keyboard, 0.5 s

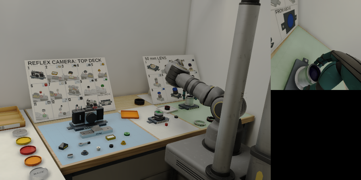R 345 439 1425, 0 100 0, 98 0 19, 58, tips 10 4 104, 18 75 106, 3 74 106. Base. Camera 499, 2 28 96, 100 -6 0

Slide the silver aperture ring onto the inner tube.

> r29 s28 e1 z16 thumb 0 -3 0 index 0 1 -1 middle 0 2 -1
